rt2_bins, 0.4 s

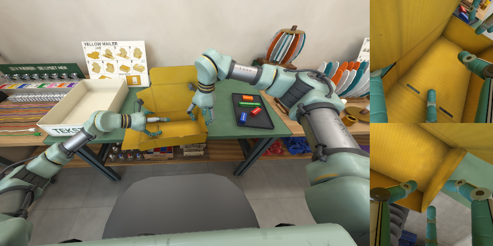R 498 -104 926, 0 0 -100, 6 -100 0, 56, tips 0 -36 147, 31 18 147, -31 18 146. L 525 89 879, 36 -81 -46, -44 -59 68, 97, tips 0 58 147, 50 -28 146, -47 -27 146. Base. Camera 101 -4 1328, 67 -4 -74, -6 -100 0

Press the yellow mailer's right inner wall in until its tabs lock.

0 128 128 111 128 128 128 154 128 128 128 128 128 128 128 128 128 128 128 128 128 128 128 37 128 128 128 128 127 128 128 128 128 128 128 128
